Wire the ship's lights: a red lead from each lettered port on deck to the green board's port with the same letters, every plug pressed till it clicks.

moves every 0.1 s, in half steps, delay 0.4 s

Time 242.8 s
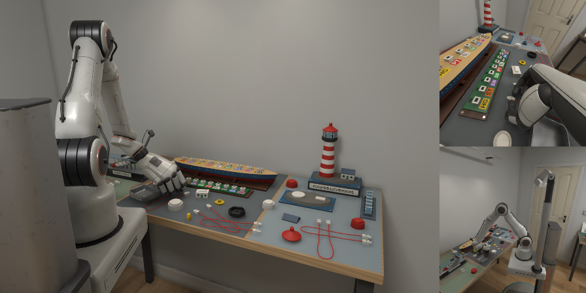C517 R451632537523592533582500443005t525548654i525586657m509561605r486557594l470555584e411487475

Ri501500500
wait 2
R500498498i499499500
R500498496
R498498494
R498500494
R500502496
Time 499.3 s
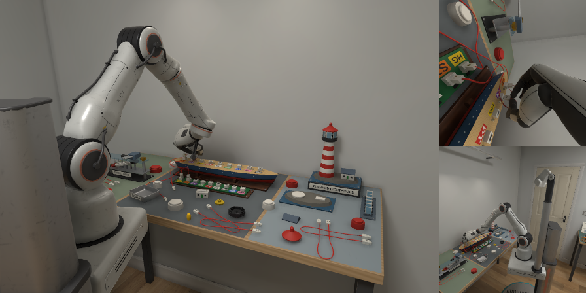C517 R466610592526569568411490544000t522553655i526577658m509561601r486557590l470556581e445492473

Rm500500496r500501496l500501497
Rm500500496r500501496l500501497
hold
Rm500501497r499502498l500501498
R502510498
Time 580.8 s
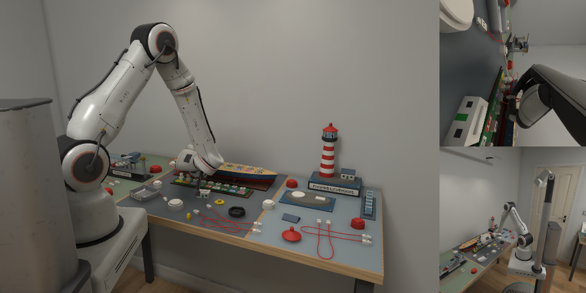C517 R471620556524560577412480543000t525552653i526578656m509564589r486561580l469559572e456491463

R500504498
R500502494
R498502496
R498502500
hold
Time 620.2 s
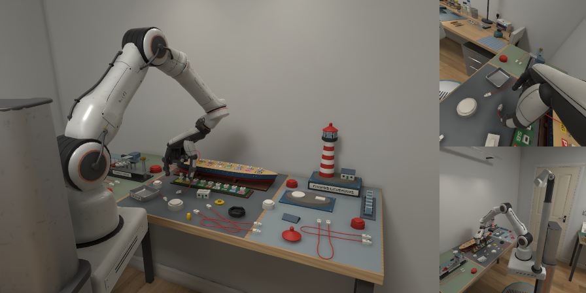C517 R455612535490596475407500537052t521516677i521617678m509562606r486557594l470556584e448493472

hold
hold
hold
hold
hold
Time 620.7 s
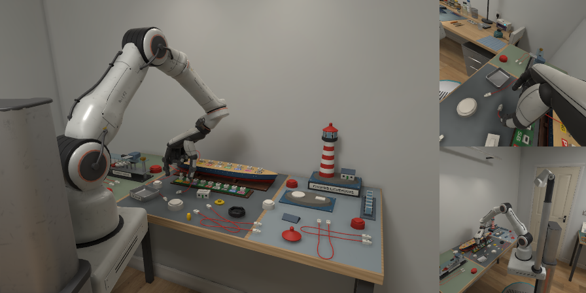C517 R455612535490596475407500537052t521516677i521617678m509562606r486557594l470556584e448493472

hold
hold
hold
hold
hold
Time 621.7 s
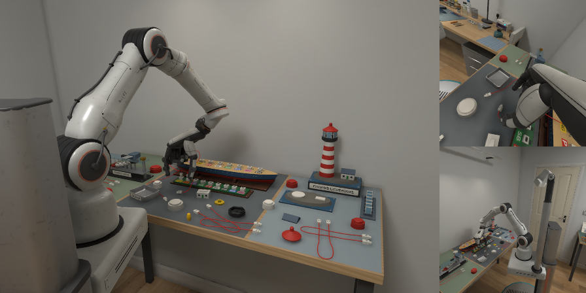C517 R455612535490596475407500537052t521516677i521617678m509562606r486557594l470556584e448493472

R507492489504554504500t500506487i502490486
R507496489502560504500t500503491i502490494
R507500487500564504500t501506493i501490499
R505504488500564502500t502512494i501489499
R505508488498564500500i501494500
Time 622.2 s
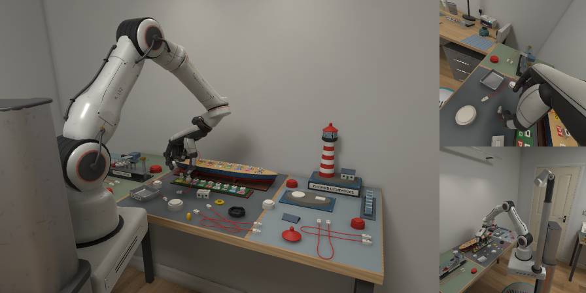C517 R456608534484597480418498558034t522527667i522603663m509562606r486557594l470556584e447487464

R505512488496564498500t501507499i500495500
R505518488496562496500t501505500i501497500
R503522488494562496500t500501500i500499499
R503528488492556497500t500503498i501493497m500500498r500500498l500500499
R501530490490544497500t500501500i500499500m500501500r499500500l500500501
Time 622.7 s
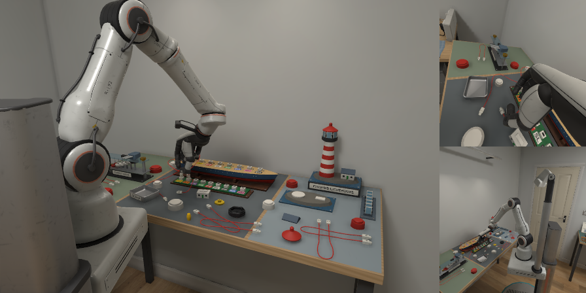C517 R457609533473596493466497594015t524539655i525588657m509561606r486557594l470556584e442478451

R502534494490530497500t500504501i500500501
R502532496492516499500t500501501i500500501m500500501r500500501l500500501
R500520498t501510496i502490495m500500497r500501497l500500498
R500506500t500502500i499500500m499500500r501500500l501500500
R500498500500500498500i499504502r500500501
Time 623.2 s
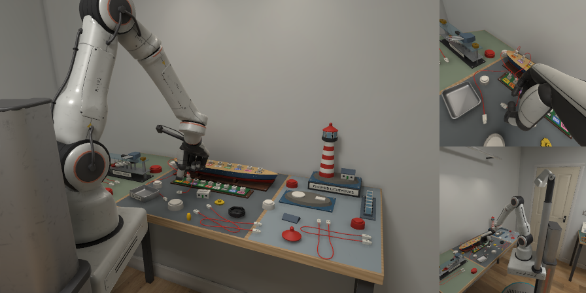C517 R459616530472596501519505598007t524544654i526583655m509562604r486557593l470556584e434474444

Ri499506503m500500502
hold
R498502498t500498500i499503500
R496512498500500504500
R494526498503500508500
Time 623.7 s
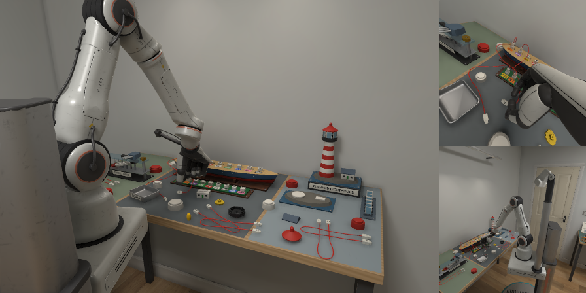C517 R459621529473596499527509596002t525549654i526583656m509562605r486557593l470556584e435475447

R494540498505498510500
R494546496505498512500
R496540496505500510500
R496526498504500506500
R496516500
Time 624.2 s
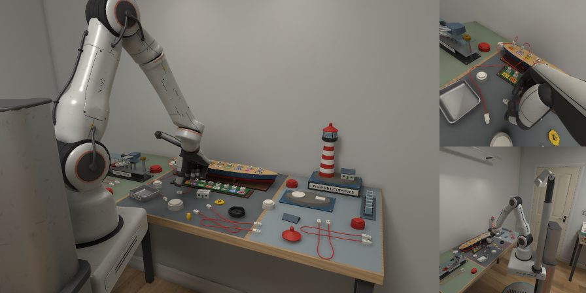C517 R458623529470595499526509596007t524547655i525587657m509562605r486557594l470556585e437476449

R496510500
R498504498
hold
Rl500499500
R498502498498500502500
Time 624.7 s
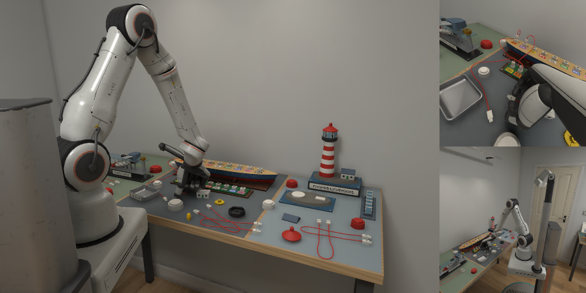C517 R456633529463593502525507597007t524547655i525587657m509562605r486557594l470556585e445482456

hold
hold
hold
hold
hold
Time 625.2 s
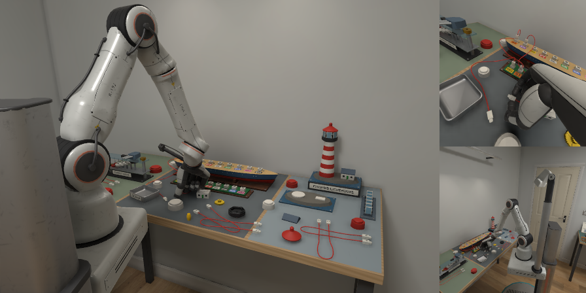C517 R456633529464593502525507597007t524546655i525587656m509562605r486557594l470555585e445482456

R500500496i500501501
R502500496
hold
R500502498
hold
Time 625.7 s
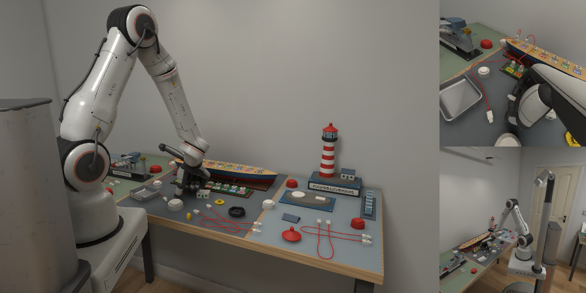C517 R456633529463593502525507597007t524546655i525587656m509562605r486557594l470555585e445482456

hold
Rt500505500i500495500
hold
Rt500504500i500495500
Rt500503500i500495500
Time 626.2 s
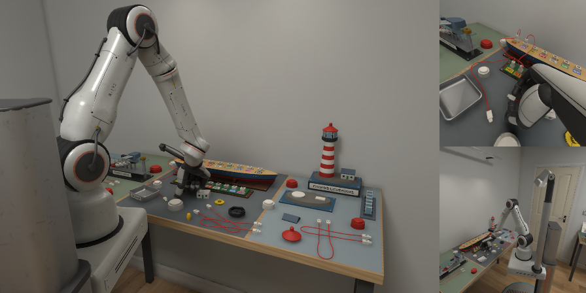C517 R456633529463593502525507597007t524546655i525587656m509562605r486557594l470555585e445482456

Rt500500499i500498499r500500499l500501499
Rt501503498i501496498m500500497r500501496l500501497
Rm500499495r500500496l501500496
Rt500504499r500500496l501501496
Rm500500495r500500496l501501496
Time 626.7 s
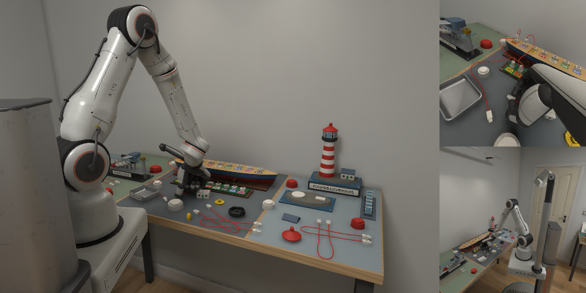C517 R457633529463593502525507597000t524551655i526582657m509562605r486557594l470555585e445482456

hold
Rm500501497r500501497l500501498
hold
hold
R500500498
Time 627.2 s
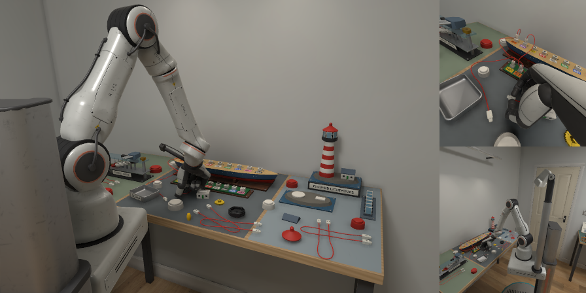C517 R456633529463593502525508597000t525551654i526581656m509561599r486557588l470557579e445482456

hold
hold
hold
R500492498
R500482498
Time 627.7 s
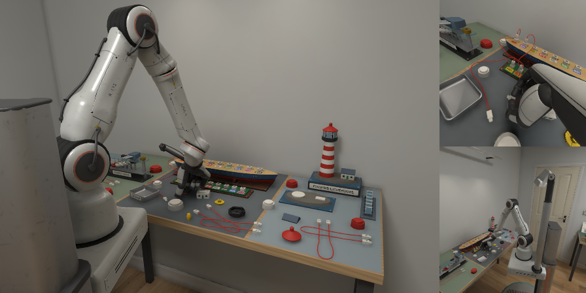C517 R456633529463593502525508597000t524551654i526581656m509562597r486558586l469558577e445482456

R500468498i500497499m500500498r499501499l501500499
R500458500i500498500m500501497r499501497l500500498
R500472498r500501498
R498490498500500500500
Rm500500499r500501499
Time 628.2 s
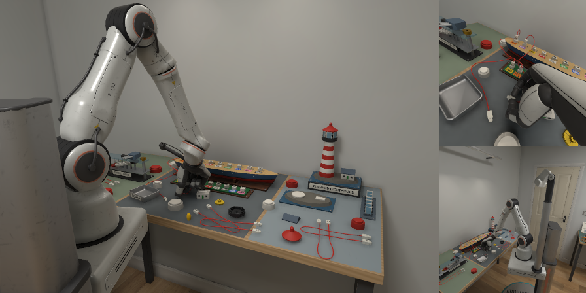C517 R456631529463593502525508597000t524552654i526580655m509562597r486558586l469558577e444481455

R500500500r500501500l501500500
R500496500m500500501
R502478502504500498500r500500501l501500501
R504458504508500495500
R513440513512498495500
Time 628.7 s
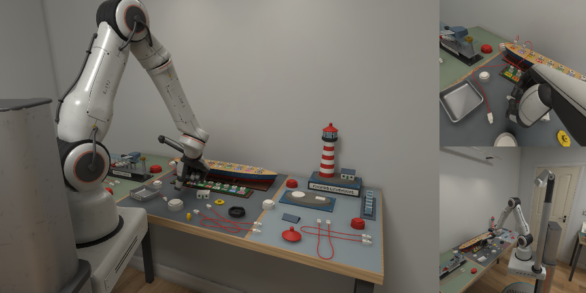C517 R456626529463593502525508597000t524552654i526580656m509563593r486559583l469558576e441478451

R524428528514494495500
R540422547516486499500
R553422562516480503500i501497499m500500499r499500499l500500499
R564436573512474503500t501503498m500500498r499501497l500501498
R566450581506470504500t501504498m500501497l500501497
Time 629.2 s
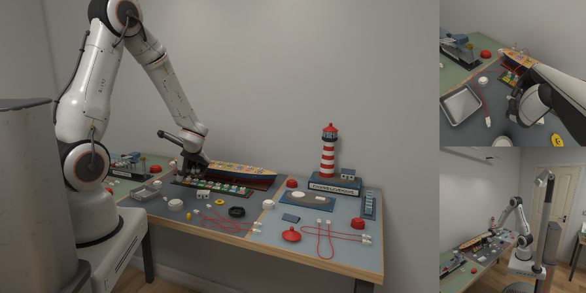C517 R458618531466594507525502597000t524552654i526580656m509563594r486559584l470558576e437475446

R566470581502468502500t501505498i500496498m500501497r500501497
R562486575500466500500m500501497r500501498l500501498
R556502572496468498500t501506498i501495498
R549516566494472494500i501495498r500501499
R545528561493476492500t501506497
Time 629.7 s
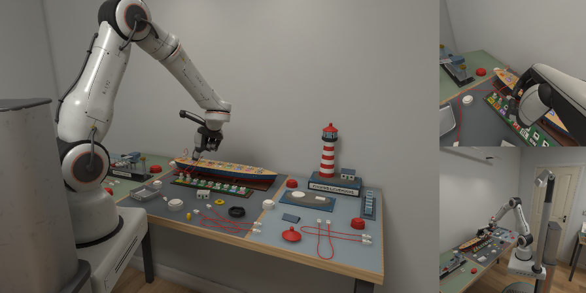C517 R473599549464593511504490599000t525552654i527579656m509563592r485560582l469559574e444479451

R540542551495482492500
R531552542496488494500
R516548525
R507536512500500500500
R502516502
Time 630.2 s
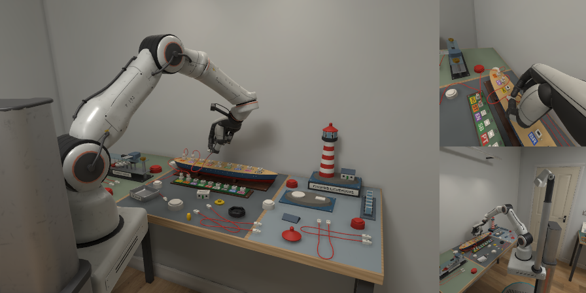C517 R488601567465594494475497597000t525552655i526579656m509564589r486561580l468560572e461500470

Rt500505497i500496498
R498496498502500498500t500503498i500498499m500499501
Rm500499503r500499502l501499502
R498500498m500499504r500499503l501498503
R496506498r500499503
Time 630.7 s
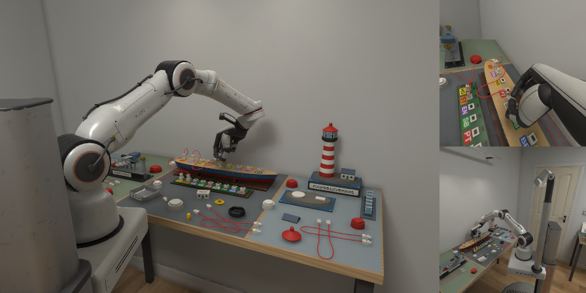C517 R493613573467594488469501595000t525552655i526579656m509564589r486561580l468560572e467515478

R496510498m500500502r500499502l501499502
R496510498
R498508498
R498510498m500500501
R500514498
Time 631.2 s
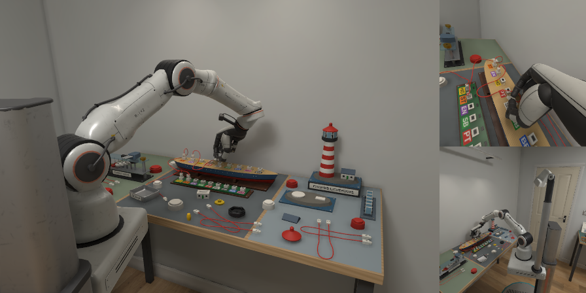C517 R493614573467594489469500595000t524552655i526579656m509563593r486560583l469558575e466514478

R502516498t500504499i501496499m500500499r500501499l500501499
R502518500498500504500
R502518500495500516500i500496499
R502518498490500527500m500500501l501500500
R502518498488500531500r500499501l501499501
